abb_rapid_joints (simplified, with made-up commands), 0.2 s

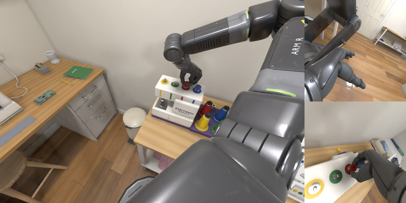R joints -27 119 15 119 88 -97 151, 314 -463 1027, -1 0 -100, -38 -93 0, 18, tips 14 31 124, 23 66 125, 5 61 124, -11 43 56, -22 42 51. L joints -2 17 -26 31 41 -94 -107, -83 334 539, -77 44 -47, 51 86 -3, 96, tips 15 12 123, 21 -106 124, 4 -106 125, -13 -107 122, -28 -104 102. Torso joints 331. Base. Head -37 49. Camera 57 -48 1419, 51 -40 -76, -61 -80 1
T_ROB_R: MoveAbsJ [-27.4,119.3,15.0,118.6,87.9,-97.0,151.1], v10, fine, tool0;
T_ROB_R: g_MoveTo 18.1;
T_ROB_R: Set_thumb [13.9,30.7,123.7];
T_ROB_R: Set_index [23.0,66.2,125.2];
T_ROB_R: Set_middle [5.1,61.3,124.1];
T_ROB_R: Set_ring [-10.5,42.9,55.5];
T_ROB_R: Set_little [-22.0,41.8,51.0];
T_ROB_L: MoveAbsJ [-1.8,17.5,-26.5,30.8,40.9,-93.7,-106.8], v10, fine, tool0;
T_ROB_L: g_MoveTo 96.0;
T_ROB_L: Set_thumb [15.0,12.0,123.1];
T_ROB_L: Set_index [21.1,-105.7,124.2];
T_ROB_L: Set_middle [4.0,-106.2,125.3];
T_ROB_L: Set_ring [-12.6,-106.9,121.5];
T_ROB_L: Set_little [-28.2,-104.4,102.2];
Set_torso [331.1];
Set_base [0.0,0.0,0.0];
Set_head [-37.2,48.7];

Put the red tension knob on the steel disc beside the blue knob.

T_ROB_R: MoveAbsJ [-27.4,119.4,15.0,118.8,86.8,-96.3,150.4], v20, fine, tool0;
T_ROB_R: g_MoveTo 20.6;
T_ROB_R: Set_thumb [13.9,28.7,123.7];
T_ROB_R: Set_index [22.8,66.6,125.1];
T_ROB_R: Set_middle [5.1,63.3,124.1];
T_ROB_R: Set_ring [-10.8,43.2,55.1];
T_ROB_R: Set_little [-21.3,41.0,51.8];
Set_base [0.0,-0.1,0.0];
